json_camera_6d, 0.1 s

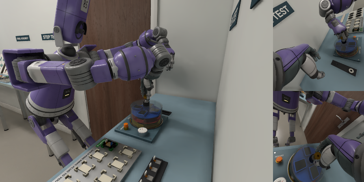R 48 24 700, 2 95 31, -29 -29 91, 22, tips 15 26 124, 24 64 126, 6 63 125, -10 42 56. L 171 -140 858, 1 95 31, -36 -29 89, 48, tips 15 -15 124, 24 -78 125, 6 -78 125, -10 -40 66. Base. Camera 1193, -2 -95 -31
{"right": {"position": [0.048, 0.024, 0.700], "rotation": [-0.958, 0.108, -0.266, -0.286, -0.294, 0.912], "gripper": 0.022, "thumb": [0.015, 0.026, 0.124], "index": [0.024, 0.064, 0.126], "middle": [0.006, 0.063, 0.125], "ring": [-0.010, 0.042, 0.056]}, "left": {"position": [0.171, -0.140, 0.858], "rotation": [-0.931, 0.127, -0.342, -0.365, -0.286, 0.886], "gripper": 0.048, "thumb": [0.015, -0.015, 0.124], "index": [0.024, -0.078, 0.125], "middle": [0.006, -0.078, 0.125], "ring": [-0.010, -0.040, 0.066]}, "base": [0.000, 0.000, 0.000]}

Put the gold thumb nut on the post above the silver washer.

{"right": {"position": [0.048, 0.031, 0.702], "rotation": [-0.958, 0.106, -0.267, -0.286, -0.293, 0.912], "gripper": 0.000, "thumb": [0.016, 0.038, 0.121], "index": [0.023, 0.058, 0.124], "middle": [0.006, 0.059, 0.123], "ring": [-0.010, 0.042, 0.056]}, "left": {"position": [0.172, -0.140, 0.858], "rotation": [-0.931, 0.127, -0.342, -0.365, -0.286, 0.886], "gripper": 0.048, "thumb": [0.015, -0.015, 0.124], "index": [0.024, -0.078, 0.125], "middle": [0.006, -0.078, 0.125], "ring": [-0.010, -0.040, 0.065]}, "base": [0.000, 0.000, 0.000]}
